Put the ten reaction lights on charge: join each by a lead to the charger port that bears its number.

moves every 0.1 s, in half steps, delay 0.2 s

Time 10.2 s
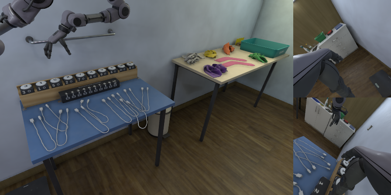C531 R374586505500600500419500441096t515488623i526605624m505606625r484606622l460602603e461528562 L327599409500600500581500558096t515512623i526395624m505394625r484394622l460398603e414501416

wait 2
Lr501511501l500502501
Lr504542494l505524507
Lr505563467l511553495
Lr504551447l512561467
Lr501523457l507539453
Lr500504478l502511465
Lr500501493l499498485
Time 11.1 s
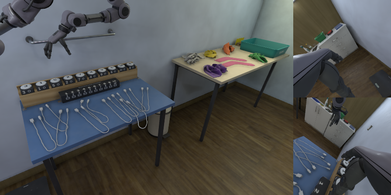C531 R374586505500600500419500441096t515488623i526605624m505606625r484606622l460602603e461528562 L327599409500600500581500558096t515512623i526395624m505394625r489460581l473460587e414501416

Lr500500495l500499494
R511500499 Lt500497501i500503501m500504500
R528500498 Lt500493501i499507501m500507500
R548502494 Lt500490501i499510501m500510500r500500499
R563502492 Lt500489501i499510500m500511500
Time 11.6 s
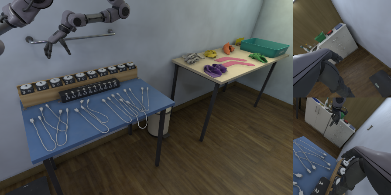C531 R375586505500600500419500441096t515488623i526605624m505606625r484606622l460602603e464527560 L327598409500600500581500558096t515511623i526396625m505396625r489460567l473462560e414501416

R564502494 Lt500490500i499510500m500511500
R554502496 Lt500489500i499510500m500511500
R532500498 Lt500489500i499511500m500511500
R514500498 Lt500489500i499510500m500511500
Lt500489500i499510500m500511500
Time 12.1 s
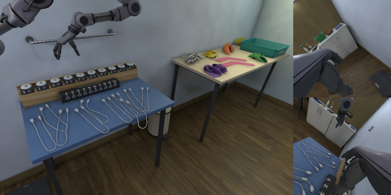C531 R390587503500600500419500441096t515488623i526605624m505606625r484606622l460602603e482521547 L327599409500600500581500558063t515492625i524415626m505414625r489460566l473462560e414501416

Lt500490500i499510500m500511500
Lt500491500i499511500m500511500
Lt500490500i499506500m500505500
Lt500495500i499506500m500505500
Lt500496500m500504500
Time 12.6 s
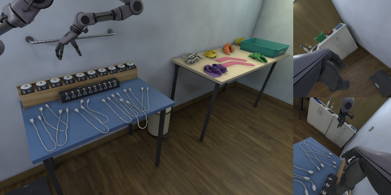C531 R390587503500600500419500441096t515488623i526605624m505606625r484606622l460602603e483521546 L327599409500600500581500558034t515479625i523429626m505430625r489460566l473462560e414501416

Li500503499m500501499
L499500498t500491498i500505499m500504499r500500499l500500499
L499502494502496504500t500498500i500501500m500501500r500500501
L499506489503494505500i500499500r500500501
L501510484504490509500r500500501
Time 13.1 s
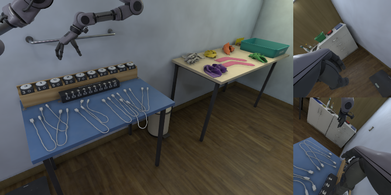C531 R390587503500600500419500441096t515488623i526605624m505606625r484606622l460602603e483521546 L327599409500600500581500558020t515470624i522436625m505434625r489460566l473462559e414501416

L500514478506488513500i500499500l500500501
L499516471507486514500r500500499
L501518466507482519500
L503518461509480522500
L505520455512478525500
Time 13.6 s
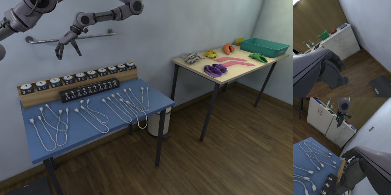C531 R390587503500600500419500441096t515488623i526605624m505606625r484606622l460602603e483521546 L327602402487599505573506568023t515472625i522434625m505435625r489460566l473462560e417506414

L510524451513476527500
L515526448514476529500
L520524444515476531500e538542486
L526524439518474533500e541544484
L531524440520476537500e547546486
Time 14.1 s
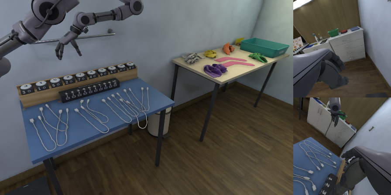C531 R390587503500600500419500441096t515488623i526605624m505606625r484606622l460602603e483521546 L328607391465593511557512582023t515472625i522434625m505435625r489460566l473462560e425516410

L542524440523476538500e553548485
L550522438524478540500
L558518441525482539500e565550488
L571520444527484538500e567546487
L577514447532488538500e573544489
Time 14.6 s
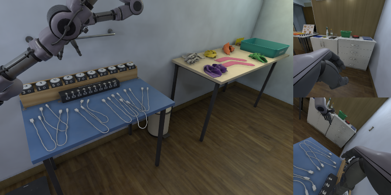C531 R390587503500600500419500441096t515488623i526605624m505606625r484606622l460602603e483521546 L337612375434573517534509593023t515472625i522434625m505435625r489460566l473462560e439528406

L593518453535492536500e584548490
L603514461537496535500e591544491
L616512468540502532500e600542491
L632512478544508527500
L658512490548516521500
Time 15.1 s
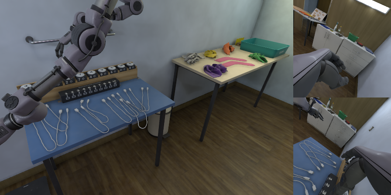C531 R390587503500600500419500441096t515488623i526605624m505606625r484606622l460602603e483521547 L359615364414541530528489595023t515472625i522434625m505435625r489460566l473462560e461539403

L689510504553528512500
L714506521555538502500
L729498538551546491500
L748490553549554478500
L771486564551560462500
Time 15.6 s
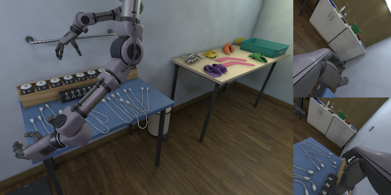C531 R390587503500600500419500441096t515488623i526605624m505606625r484606622l460602603e482521547 L406617365421512560549453573023t515472625i522434625m505435625r489460566l473462560e498543399

L783486565546558444500
L792494561539552424500
L780504547525540406500
L770512525507530395500
L743512502488522397500
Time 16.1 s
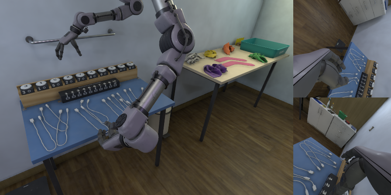C531 R391587503500600500419500441096t515488623i526605624m505606625r484606622l460602603e482521547 L480615382462510592534409524023t515472625i522434625m505435625r489460566l473462560e536527396

L715506480473518407500
L678494465462516421500
L653484453453518431500
L634472446449518440500
L605466442448518452500
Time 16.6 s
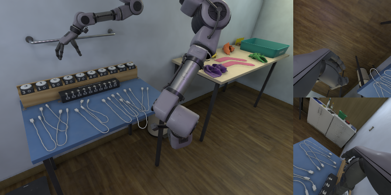C531 R390587503500600500419500441096t515488623i526605624m505606625r484606622l460602603e483521547 L539616379500546589460419542023t515472625i522434625m505435625r489460566l473462560e554510397

L580462437446514462500
L553464439447506472500
L533470444447496483500
L515480453453486494500
L507486459457478499500
